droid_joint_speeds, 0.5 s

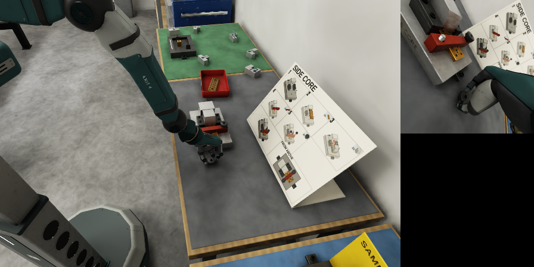R joints 71 87 74 -21 -23, 255 -576 16, -20 -15 -97, 60 -80 0, 13, tips 15 26 124, 15 64 125, 7 43 72. Torso joints 936. Base. Camera -272 -675 710, 67 18 -72, 26 -97 0

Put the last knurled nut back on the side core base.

[-0.13, -0.38, 0.43, -0.05, 0.00, 1.00, 0.001, 0.006, -0.001, 0.001, -0.003, -0.001, 0.000, 0.000, -0.009, 0.000, 0.000, 0.000, 0.000]
